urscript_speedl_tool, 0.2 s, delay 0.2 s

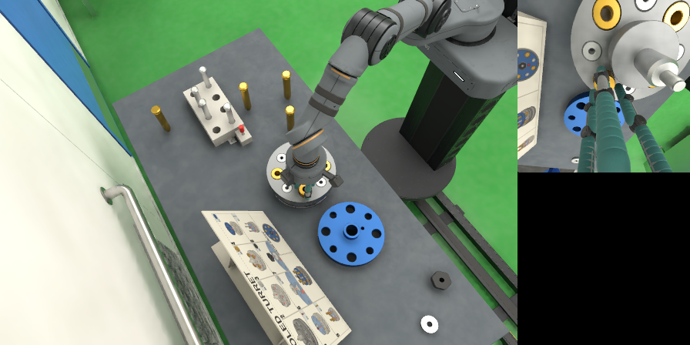R 24 1021 422, 0 100 0, -13 0 99, 37. Base. Camera 1122, -10 90 42, 99 11 0

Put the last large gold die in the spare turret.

speedl(in_tool([0.000, 0.000, 0.010, 0.00, 0.00, 0.00]), a=5)
rq_move(199)
set_base([0.000, 0.000, 0.00])
